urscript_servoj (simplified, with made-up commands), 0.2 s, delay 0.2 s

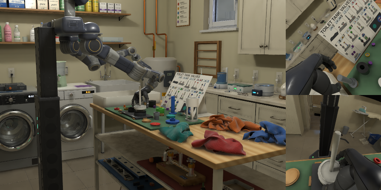R joints -2 63 -67 31 82 -114 -107, 443 -77 82, -21 -35 -91, -86 51 0, 51, tips 17 2 125, 15 91 125, 6 45 62, -10 43 56, -22 42 51. L joints 36 68 -54 55 59 -68 -14, 682 278 215, 0 0 -100, -93 36 0, 40, tips 15 -20 124, 23 -74 125, 6 -74 125, -10 -40 66, -21 -39 59. Torso joints 703. Base. Camera -468 -1840 451, 46 87 -15, 88 -47 0
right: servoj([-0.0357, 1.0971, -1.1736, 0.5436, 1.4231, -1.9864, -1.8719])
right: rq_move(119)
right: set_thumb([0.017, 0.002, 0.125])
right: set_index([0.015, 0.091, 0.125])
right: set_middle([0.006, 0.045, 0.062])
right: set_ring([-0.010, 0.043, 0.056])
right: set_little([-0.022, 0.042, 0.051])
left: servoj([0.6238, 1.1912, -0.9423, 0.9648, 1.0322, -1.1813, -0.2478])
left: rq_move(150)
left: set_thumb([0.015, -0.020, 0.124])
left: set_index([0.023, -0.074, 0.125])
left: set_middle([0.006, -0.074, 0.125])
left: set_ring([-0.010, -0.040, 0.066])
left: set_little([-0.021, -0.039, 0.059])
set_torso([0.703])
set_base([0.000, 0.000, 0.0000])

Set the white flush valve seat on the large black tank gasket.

right: servoj([-0.0520, 1.0882, -1.1751, 0.5067, 1.4137, -1.9643, -1.8991])
right: rq_move(160)
right: set_thumb([0.015, 0.016, 0.125])
right: set_index([0.016, 0.077, 0.126])
right: set_middle([0.006, 0.044, 0.063])
right: set_little([-0.021, 0.042, 0.051])
left: set_thumb([0.015, -0.019, 0.124])
left: set_middle([0.007, -0.074, 0.125])
set_base([0.000, 0.000, 0.0001])
